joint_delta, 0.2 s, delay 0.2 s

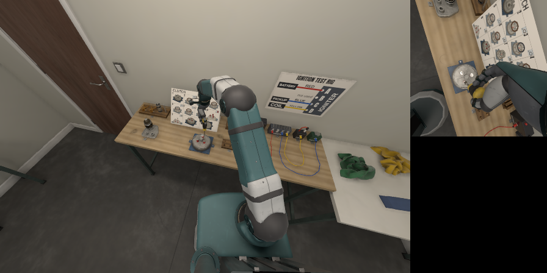R joints -18 48 74 57 0, 595 193 275, -55 -19 -81, 77 26 -58, 31, tips 9 26 122, 25 67 125, 7 77 125. Torso joints 833. Base. Head 1 54. Camera 13 175 925, 59 1 -81, 2 -100 0

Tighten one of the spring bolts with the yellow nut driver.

R523472555485919485t513528491i497487495m498479493 B500500500 E499500
